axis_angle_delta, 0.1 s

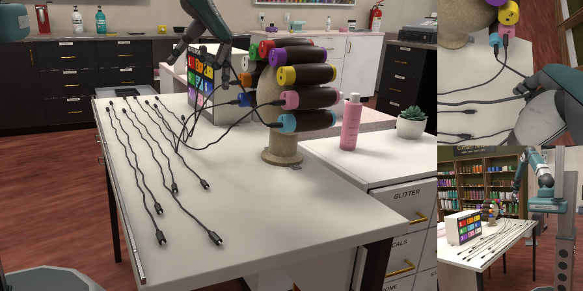R 475 -365 249, -30 18 -94, 75 -56 -35, 71, tips 15 -11 123, 16 106 124, 6 44 74. Camera 253 -1036 370, 34 87 -36, 93 -36 2

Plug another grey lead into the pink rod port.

position: 0.2 0.0 0.8; rotation: -0.59 -0.70 -0.40 0.9; gripper: 7.1; thumb: 0.0 0.0 0.0; index: -0.2 0.0 0.0; middle: 0.0 0.0 0.1
